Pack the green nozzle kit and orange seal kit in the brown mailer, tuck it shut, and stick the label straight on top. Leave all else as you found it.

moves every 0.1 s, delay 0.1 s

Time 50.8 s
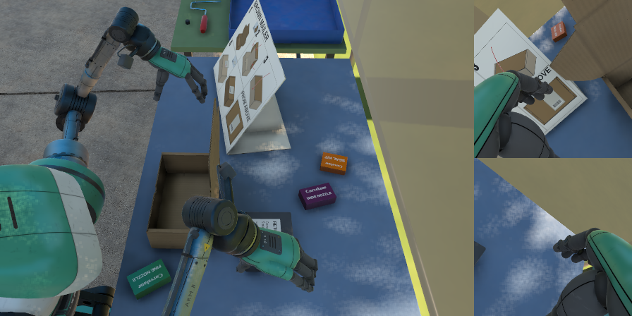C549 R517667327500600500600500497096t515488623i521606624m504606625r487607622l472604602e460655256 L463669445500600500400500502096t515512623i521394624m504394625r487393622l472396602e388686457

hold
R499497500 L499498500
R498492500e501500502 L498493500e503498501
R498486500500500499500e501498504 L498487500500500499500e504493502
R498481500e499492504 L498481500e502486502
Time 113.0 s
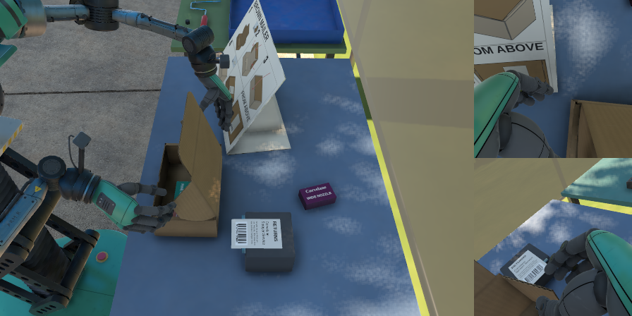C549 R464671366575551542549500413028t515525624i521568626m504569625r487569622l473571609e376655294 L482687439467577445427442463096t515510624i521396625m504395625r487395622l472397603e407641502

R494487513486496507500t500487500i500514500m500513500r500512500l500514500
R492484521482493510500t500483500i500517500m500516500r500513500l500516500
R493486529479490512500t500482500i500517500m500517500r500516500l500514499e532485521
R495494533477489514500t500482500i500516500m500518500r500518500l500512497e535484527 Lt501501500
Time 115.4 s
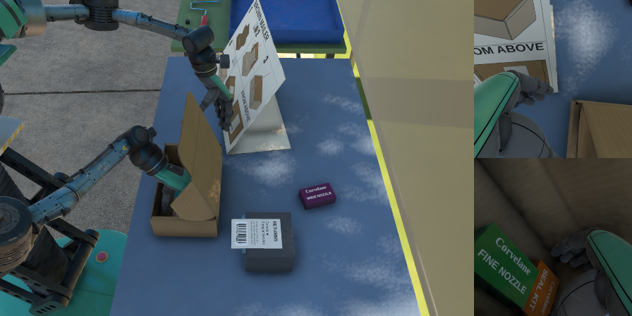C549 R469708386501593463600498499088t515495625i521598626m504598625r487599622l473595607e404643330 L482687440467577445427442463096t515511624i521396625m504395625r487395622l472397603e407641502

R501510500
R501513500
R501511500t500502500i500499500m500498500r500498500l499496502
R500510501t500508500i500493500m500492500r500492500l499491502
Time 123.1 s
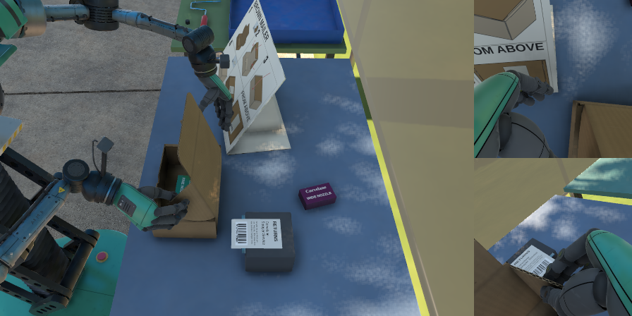C549 R472678369576550542548500412000t515539624i520551624m505553624r487553621l473551610e379657299 L482687440467577445427442462096t515510623i521396625m504395625r487395622l472397603e407641502

hold
R501499503500503500500 L501499498
R502498507500506500500 L502497496500501500500
R502497511500508500500 L503497494
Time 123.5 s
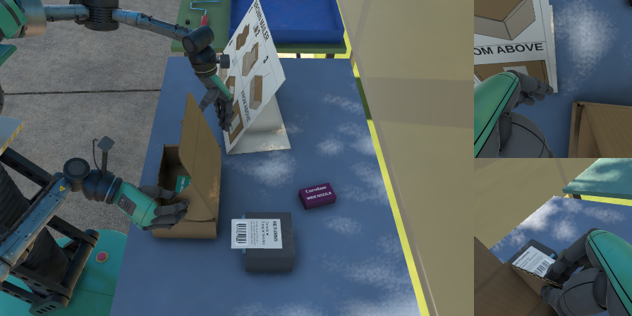C549 R472677370578550539545500411000t515539623i519552624m505553624r487552621l473551610e381658302 L483687439467577445427442463096t515510624i521396625m504395625r487395622l472397603e408641502

R502497513500509500500 L503497493
R501497514500508500500 L501498493
R500498513 L500499493
R499499508500502500500
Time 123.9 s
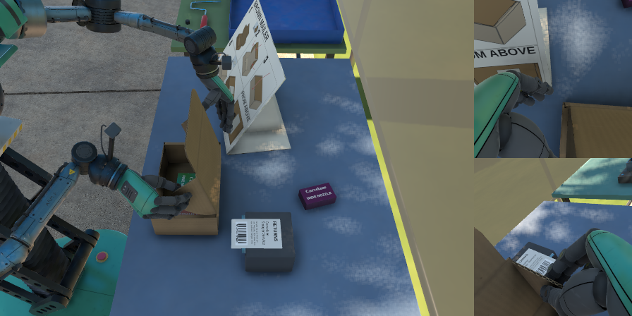C549 R473677375581550530535500406000t515540623i519553624m505552624r487551620l473551610e385661310 L484686436467577445427442463096t514510623i521396625m504395625r487395622l472397603e409642500

hold
L499500499500500499500
hold
Rt501521491i501487494m500494497r501499500 L500500500
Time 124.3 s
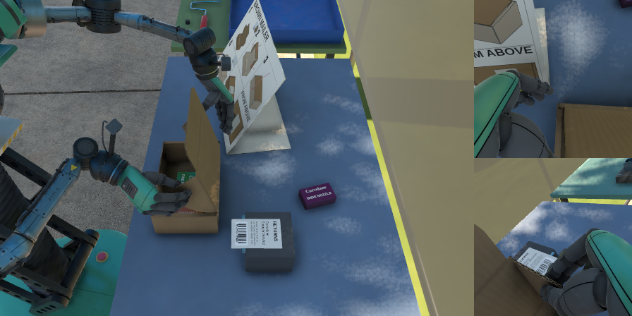C549 R473677375581550530535500406000t515540623i519553624m505552624r487551620l473551610e386661311 L483686436467577445426443464096t514510623i521396625m504395625r487395622l472397603e409642500

R500499501500501500500t501518493i501489496m500495498 L500499501t502500500
R501499503500504500500t501516493i501491496 L498499501500499500500
R502499506500507500500t500515494e503509519 L497500501500498500500
R503499509500510500500t500514495m500495498r500499500e502515528 L497500502500497500500t502501499
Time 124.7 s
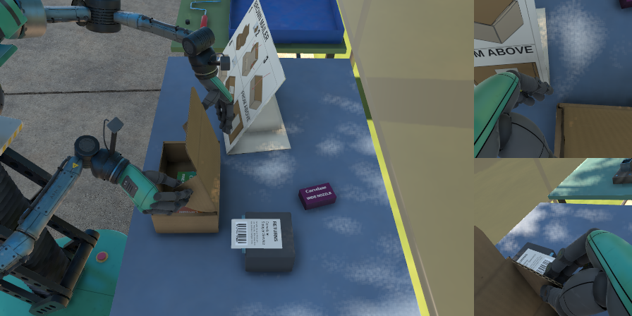C549 R473677376583550524528500404000t516539623i521553625m504553625r488552621l473551610e387662314 L483686436468577445427443462096t515510623i521396625m504395625r487395622l472397603e408642501

R502499509500510500500t500513495i499491497m500496498e501516529 L498500501500497500500
R501499508500508500500i499492497e501512524 Lt502501499
R500499505500505500500e500507516 L499499500t502500500
Rt500512495 Lt503497501
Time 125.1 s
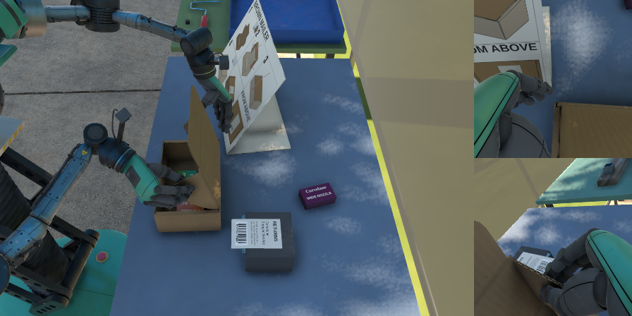C549 R474676379585550516519500402000t516539623i521553625m504553625r488552621l473551610e387667324 L483686436469577444428443461096t515510623i521396625m504395625r487395622l472397603e408642502

Lt503496501
hold
hold
Rt499512496m500497499
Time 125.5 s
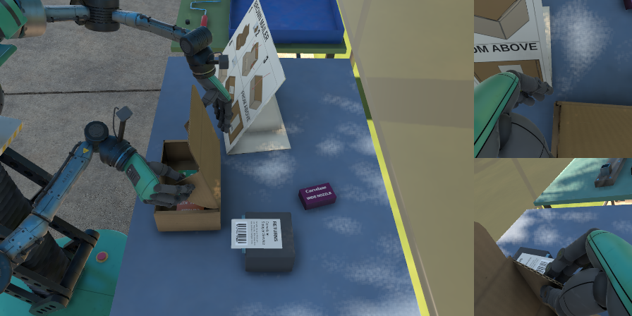C549 R474676379585550516518500402000t516539623i521553625m504552625r488551621l473551610e387667325 L482686436469577444428443461096t516506623i521396625m504395625r487395622l472397603e408641502

hold
hold
L500500500
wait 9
Lt501499501
hold
hold
Lt501499500
Lt501500499
hold
hold
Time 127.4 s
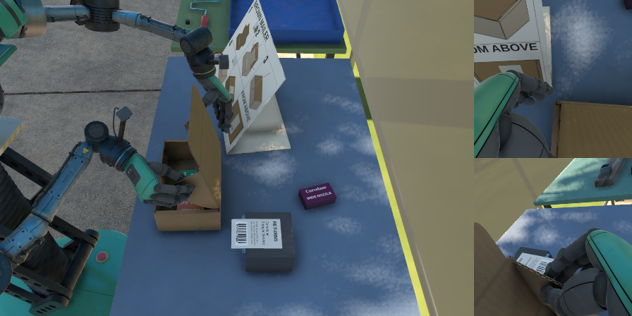C549 R474677379585550516519500402000t515539624i521553625m504553625r488551621l473551610e387667325 L482686436469577444428443461095t515506623i521396625m504395625r487395622l472397603e408641502

Lt501500501
hold
Lt502499501
hold
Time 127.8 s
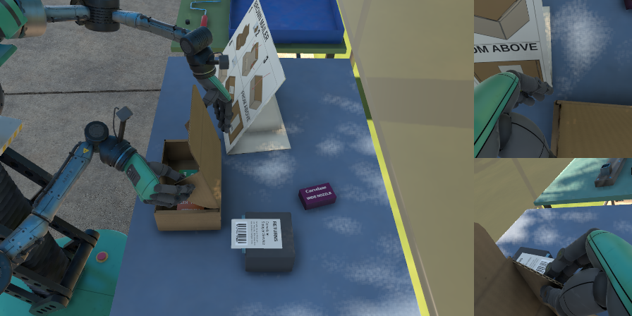C549 R474677379585550516519500402000t515539624i521553625m504553625r488551621l473551610e387667325 L482686436469577444428443461095t515506624i521396625m504395625r487395622l472397603e408641502

R499501501t500514494r500498499 L499501500t502500499
R496506501500498500500t500516494i499491496m500496498e492508499 L495505501500499500500t502501499
R491511502500496501500t500517494i499490496m500495498l500499500e485513498 L490509503500498500500
R488513501500497502500i499489496e485512497 L487512504
R487513499499499503500 L487513504500499500500
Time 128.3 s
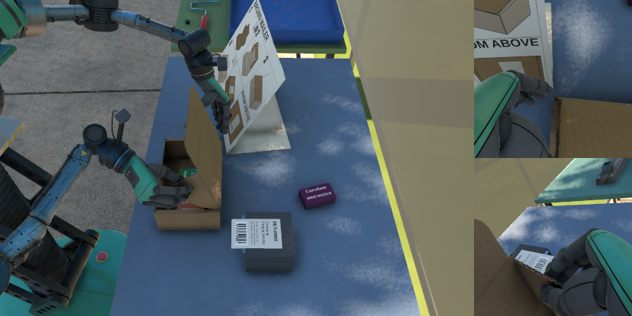C549 R472679379584551519522500402000t516539624i521553625m504553625r488551621l473551610e383671324 L480689437470577444428443460095t516506623i521396625m504395625r487395622l472397603e405642504

R488515497499499506500 L488514505
R489516496498499508500 L490513506
R491516494498500509500 L491510510500501501500t501500500
R492515492498501508500 L494504512500502501500
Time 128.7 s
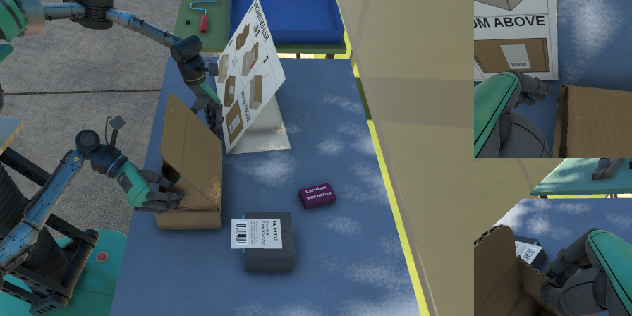C549 R467685378580557519523500403000t516539624i521552625m504552625r488550620l473550610e380673323 L475694440470577444429443459096t516506623i521396625m504395625r487395622l472397603e401642507

R495513492498500507500 L499496511500507502500
R497510493499500505500 L503490508500510503500t500501500
R498508495499500504500 L505488504501511504500t499503500
R499506496 L504491502501508503500t498504500
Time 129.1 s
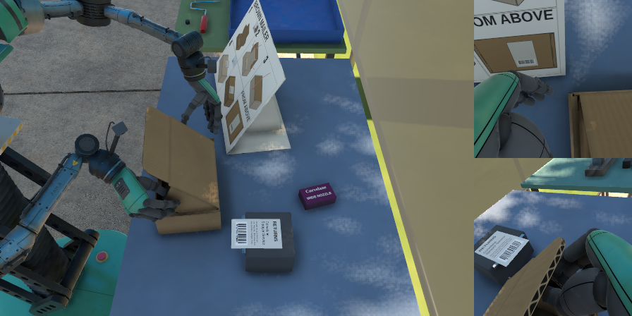C549 R464689376575564517523500403000t515538624i521551625m504552625r488551621l473550610e379673322 L475692444461576448427440468096t517508623i521396625m504395625r487395622l472397603e402641507

R500504497499500502500t499518492i499492496m501497498 L502495501500505501500
hold
L500500500500500500500
L500500500
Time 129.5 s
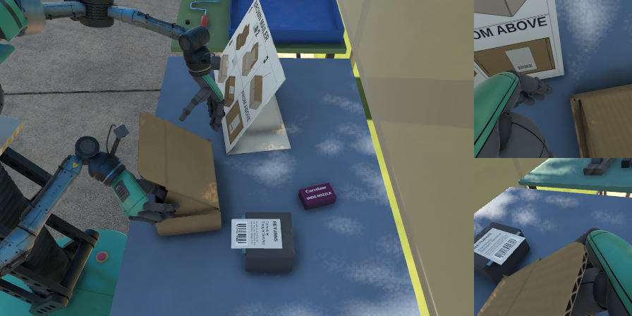C549 R464690375574565517523500403000t515539624i521552624m504552625r488551621l473550610e379673321 L475690444458575449426439471096t515510623i521396625m504395625r487395622l472397603e403641506

hold
L501498498501501502500
L503495496503503506500
L508486488505506510500
L512475476506509513500
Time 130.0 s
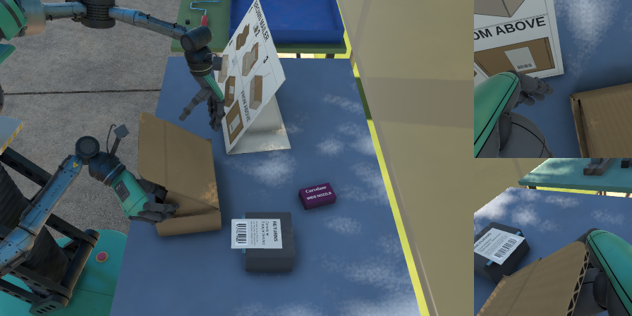C549 R464690375574565517523500403000t515539624i521552624m504552625r488551621l473550610e379673321 L476689444453574452428436471096t515510623i521396625m504395625r487395622l472397603e408641501

L513470463506512514500
L510472453505515514500
L507483447502513509500
L504496444499510502500
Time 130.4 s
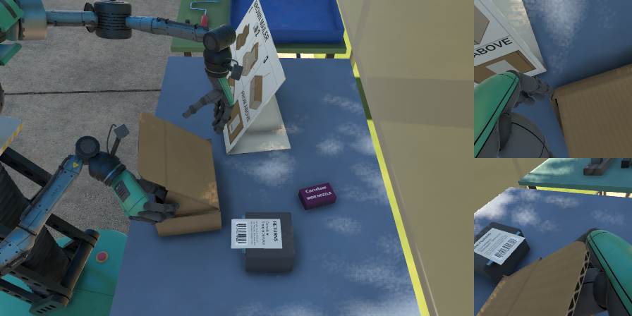C549 R464690375574565517523500403000t515539624i521552624m504552625r488551621l473550610e379673321 L479678429432566468437425478096t515510623i521396625m504395625r487395622l472397603e424638479

L504511448495505495500
Rt500517493i499492497r500497499 L506520454491502490500e501511488
L505525466491499490500
L501526478494499493500
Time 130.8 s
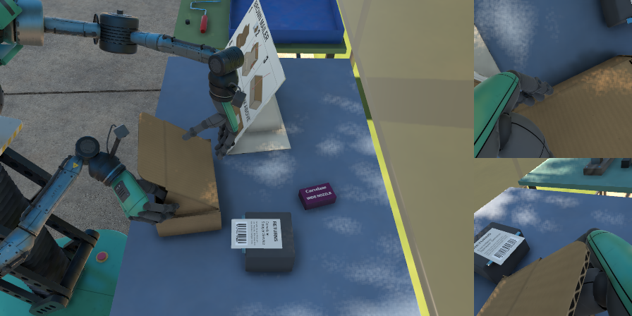C549 R464690375574565517523500403000t515539624i521552624m504552625r488551621l473550610e379674321 L481683409435568467431429489096t515510623i521396625m504395625r487395622l472397603e426641471

L497521488
Rr501496498 L494516495
L495509498
hold
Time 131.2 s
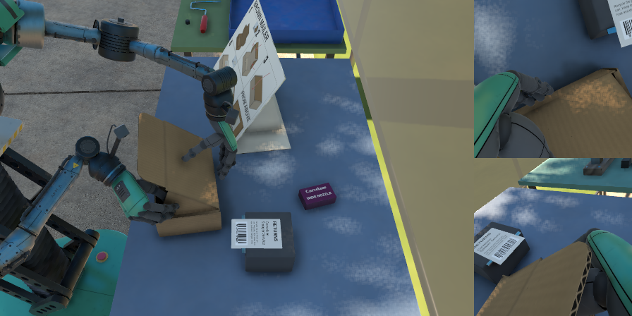C549 R464690375574565517523500403000t515539624i521552624m504552625r488551621l473550610e379674321 L480691404438570464428431490096t515510623i521396625m504395625r487395622l472397603e424645472

L500500500
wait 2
Rt500512496i500495498m500497499r500497499
Rt500504499i500498500m500499500r500499500
Rt500499500i500501500m500501500r500501500l500501500
Rt500499500i500502500m500502500r500502500l500502500
Rt500499500i500502500m500503500r500503500l500503500
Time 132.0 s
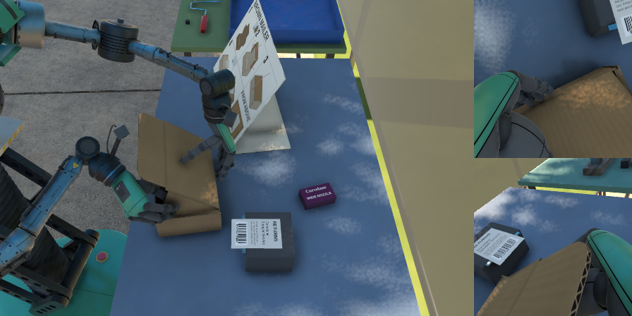C549 R464691375574565517523500403002t515536624i521553625m504553625r488552621l473551610e379674321 L480691404438570464428431490096t515511623i521396625m504395625r487395622l472397603e424645472

Rt500498500i500503500m500503500r500503500l500503500
Rt500494500i500507500m500508500r500508500l500506500
Rt500490500i500510500m500510500r500511500l500515500
Rt500493500i500509500m500509500
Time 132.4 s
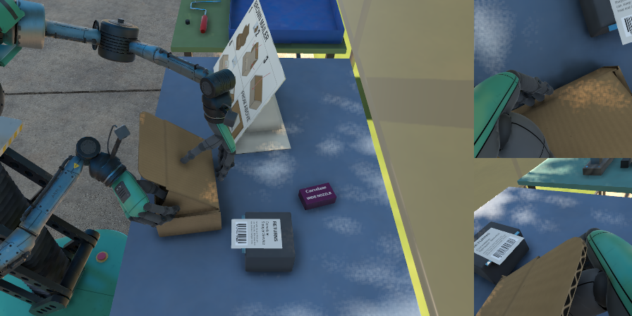C549 R464691375574565517522500403017t515529624i521561625m504562625r488561621l473562610e379674321 L480691404438570464428431490096t515511623i521396625m504395625r487395622l472397603e424645472

Rt500497500i500506501r500507501l500509500
Rl500503499
hold
R497499500t500502500r500499500l499499500 Lt500499500
R487498498t500506499i500497499m500499500e496499494
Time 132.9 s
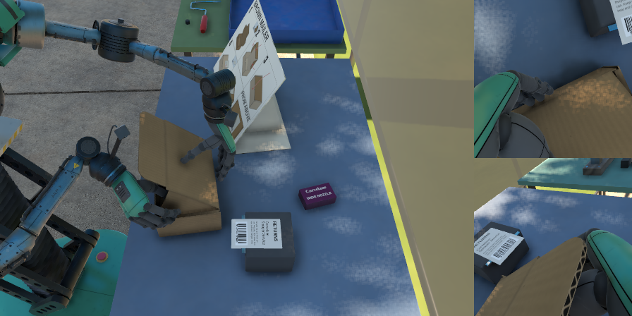C549 R464691375574565517523500403022t515528624i521565626m504565625r488566622l473567609e379674321 L480691404438570464428431490096t515511623i521396625m504395625r487395622l472397603e424645472

R476498496t500502500i500498500l500499500e489503490
R467497495t500503499i500497499e478510492
R464498495499499500500t500500501i500499500m500498500r500497500l500497500e472516495 Lt501497500
R473497498495495498500t500503500i500496500m500496500r500495500l500495500e478509491 Lt501495501
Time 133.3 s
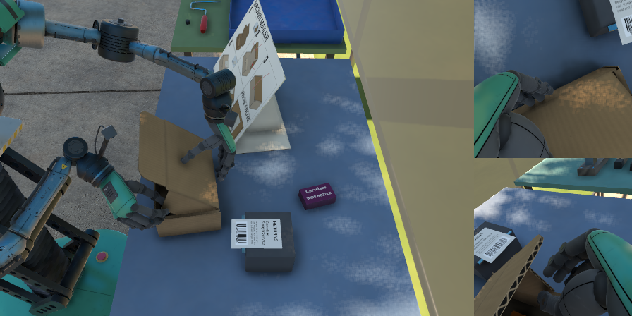C549 R452690373574566517523500403016t515532624i521562625m504564625r488564622l473566609e371677318 L480691404438570464428431490096t515511623i521396625m504395625r487395622l472397603e424645472

R483497501490490496500r500495500e490500486
R489495508486485494500t500504500i500496500m500496500r500495500l500495500e499493484 Lt500496501
R489494513482482494500i500495500m500496500r500495500l500495500e502491485
R487490517480481494500t499503500m500496500r500495500l500495500e505490488
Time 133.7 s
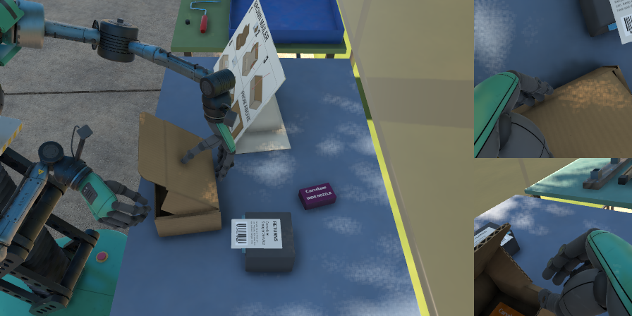C549 R446688376574564519540480410008t516535624i521558625m504559625r488558622l473559609e369676312 L480691404438569464428431490096t516509623i521396625m504395625r487395622l472397603e424645472

R485488520480481494500t499504500i500495500m500496500r500495500l500495500e507489490
R484486523480481494500t500504500i500495500m500495500r500495500l500495500
R485483524479481495500t500504500i500495500
R487480524478481496500t500504500m500495500
